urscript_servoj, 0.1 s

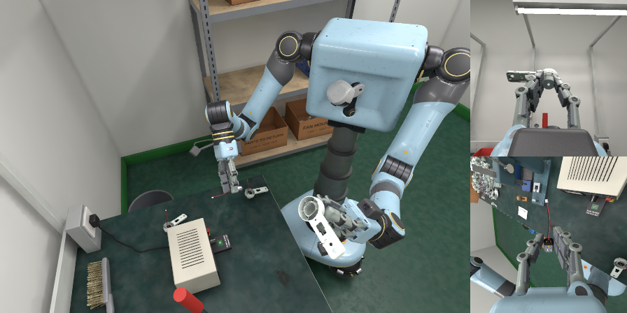R joints 29 20 116 45 -101 -124, 539 -229 296, 52 41 -75, -36 -69 -63, 19. L joints 42 -11 77 114 -38 -100, 684 37 545, 52 -53 66, -70 -72 -2, 19. Torso joints 460. Camera 967 66 942, -60 -38 -70, -47 88 -8
servoj([0.5002, 0.3577, 2.0311, 0.7892, -1.7673, -2.1637]) # right
rq_move(208) # right
servoj([0.7328, -0.1862, 1.3485, 1.9949, -0.6548, -1.7453]) # left
rq_move(208) # left
set_torso([0.460])

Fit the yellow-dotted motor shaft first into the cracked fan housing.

servoj([0.5715, 0.2921, 2.0092, 0.7749, -1.7114, -2.2076]) # right
rq_move(231) # right
servoj([0.7334, -0.1857, 1.3479, 1.9942, -0.6558, -1.7445]) # left
rq_move(230) # left
